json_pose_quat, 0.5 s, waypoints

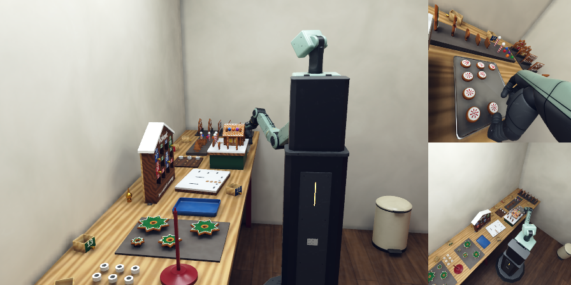R 765 364 890, 0 -1 -100, 73 69 -1, 26, tips 22 25 128, 22 87 130, 8 53 90, -13 48 80. Base. Camera -1694 193 1611, 95 15 -28, 15 -99 -2
{"arm": {"position": [0.765, 0.364, 0.890], "rotation": [0.000, 0.397, 0.918, -0.003], "gripper": 0.026, "thumb": [0.022, 0.025, 0.128], "index": [0.022, 0.087, 0.130], "middle": [0.008, 0.053, 0.090], "ring": [-0.013, 0.048, 0.080]}, "base": [0.000, 0.000, 0.000]}

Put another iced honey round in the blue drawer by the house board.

{"arm": {"position": [0.766, 0.366, 0.850], "rotation": [-0.002, 0.401, 0.916, 0.001], "index": [0.022, 0.088, 0.130], "middle": [0.008, 0.053, 0.089], "ring": [-0.014, 0.048, 0.080]}, "base": [0.000, 0.000, 0.001]}
